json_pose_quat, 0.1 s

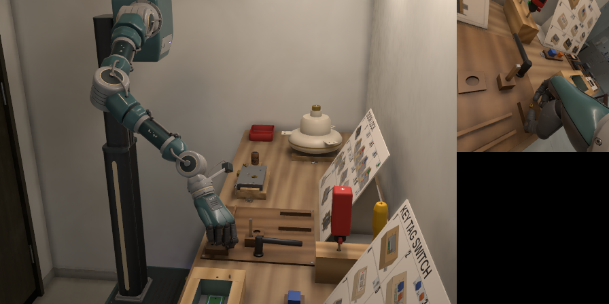R 411 -657 15, 0 -1 -100, 71 -70 1, 10, tips 17 29 106, 17 65 108, 6 43 74, -10 41 66, -21 39 60. Base. Camera 611 -1783 693, -15 93 -35, 99 15 -2
{"arm": {"position": [0.411, -0.657, 0.015], "rotation": [0.004, 0.923, 0.386, 0.001], "gripper": 0.010, "thumb": [0.017, 0.029, 0.106], "index": [0.017, 0.065, 0.108], "middle": [0.006, 0.043, 0.074], "ring": [-0.010, 0.041, 0.066], "little": [-0.021, 0.039, 0.060]}, "base": [0.000, 0.000, 0.000]}

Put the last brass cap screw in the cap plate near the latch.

{"arm": {"position": [0.411, -0.657, 0.014]}}
